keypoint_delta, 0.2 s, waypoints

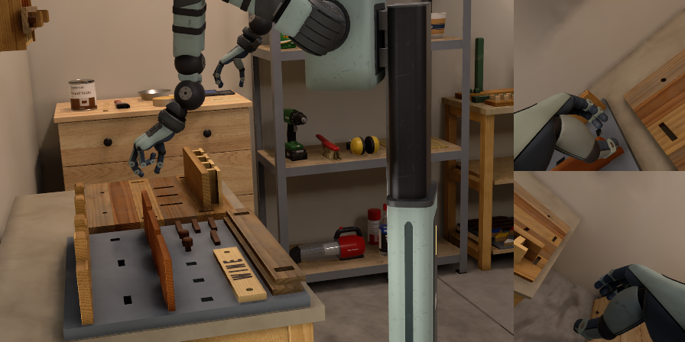R -92 266 2296, -1 100 0, -99 -1 12, 50, tips 13 8 105, 18 71 106, 3 71 105, -10 72 102. L -268 388 1702, -6 99 16, 94 0 35, 25, tips 13 -22 104, 20 -60 105, 5 -59 105, -8 -34 55. Base. Camera 540, -1 23 97, 100 5 0

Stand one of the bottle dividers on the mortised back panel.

R501500500499500499499499500t500500500i500500500m500500500r500500500 L510503447503499503495499499t500503501i500500500m500499500r500500500 B500500500
